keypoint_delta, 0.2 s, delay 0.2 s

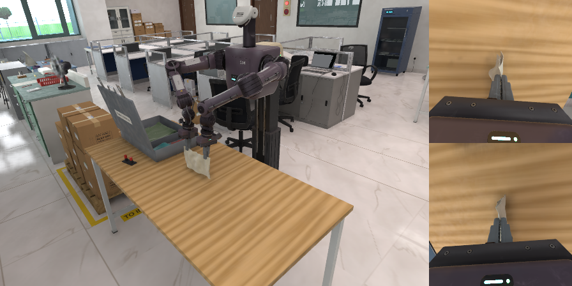R -198 746 1454, -10 99 -9, 76 13 64, 2. L -86 735 1321, -10 99 -9, -76 -14 -64, 2. Base. Camera 1674, -2 44 90, 100 5 0

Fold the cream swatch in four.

R501502501503499503496498497 L503502502501499501494498495 B500500500
